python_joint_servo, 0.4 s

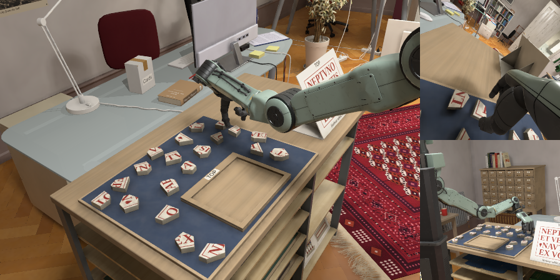R joints 35 49 48 -37 -97 88, 571 -495 74, 0 0 -100, -61 -79 0, 35, tips 19 19 148, 19 93 150, 8 53 90, -13 48 80. Torso joints 676. Base. Camera 276 681 777, 27 -79 -55, -96 -29 -5
arm.servo_j([0.612, 0.849, 0.840, -0.649, -1.696, 1.537])
arm.gripper.move(0.035)
arm.move_thumb(0.019, 0.019, 0.148)
arm.move_index(0.019, 0.093, 0.150)
arm.move_middle(0.008, 0.053, 0.090)
arm.move_ring(-0.013, 0.048, 0.080)
torso.move(0.676)
base.move(0.000, 0.000, 0.000)

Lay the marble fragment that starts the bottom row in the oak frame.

arm.servo_j([0.611, 0.846, 0.780, -0.645, -1.638, 1.563])
arm.move_thumb(0.019, 0.019, 0.149)
arm.move_middle(0.008, 0.052, 0.090)
arm.move_ring(-0.014, 0.048, 0.080)
